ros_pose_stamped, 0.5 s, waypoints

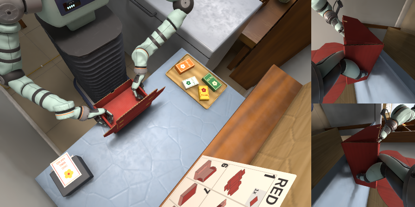R 455 -198 30, 64 2 -77, 2 100 5, 4, tips 13 32 105, 21 47 103, 4 50 101. L 442 28 20, 61 8 -78, -19 98 -5, 3, tips 7 -33 104, 16 -48 104, 4 -51 103. Base. Camera 727 -235 903, -22 30 -93, 65 75 9
right_pose: {position: {x: 0.4549, y: -0.1984, z: 0.0304}, orientation: {x: 0.019, y: 0.940, z: 0.020, w: 0.341}}
right_gripper: {position: 0.0039}
right_thumb: {thumb_x: 0.0130, thumb_y: 0.0320, thumb_z: 0.1046}
right_index: {index_x: 0.0206, index_y: 0.0474, index_z: 0.1032}
right_middle: {middle_x: 0.0039, middle_y: 0.0496, middle_z: 0.1009}
left_pose: {position: {x: 0.4425, y: 0.0277, z: 0.0202}, orientation: {x: -0.100, y: 0.939, z: 0.010, w: 0.328}}
left_gripper: {position: 0.0033}
left_thumb: {thumb_x: 0.0071, thumb_y: -0.0334, thumb_z: 0.1038}
left_index: {index_x: 0.0160, index_y: -0.0478, index_z: 0.1039}
left_middle: {middle_x: 0.0036, middle_y: -0.0507, middle_z: 0.1031}
base: {forward: 0.0000, left: 0.0000, turn_left: 0.000}

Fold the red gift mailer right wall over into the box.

right_pose: {position: {x: 0.4537, y: -0.1961, z: 0.0139}, orientation: {x: 0.019, y: 0.940, z: 0.023, w: 0.340}}
right_gripper: {position: 0.0000}
right_thumb: {thumb_x: 0.0168, thumb_y: 0.0580, thumb_z: 0.0922}
right_index: {index_x: 0.0174, index_y: 0.0344, index_z: 0.0968}
right_middle: {middle_x: 0.0045, middle_y: 0.0381, middle_z: 0.0944}
left_pose: {position: {x: 0.4442, y: 0.0294, z: 0.0124}, orientation: {x: -0.097, y: 0.936, z: 0.007, w: 0.339}}
left_gripper: {position: 0.0000}
left_thumb: {thumb_x: 0.0165, thumb_y: -0.0643, thumb_z: 0.0871}
left_index: {index_x: 0.0166, index_y: -0.0314, index_z: 0.0962}
left_middle: {middle_x: 0.0037, middle_y: -0.0463, middle_z: 0.1015}
base: {forward: -0.0001, left: 0.0000, turn_left: 0.000}
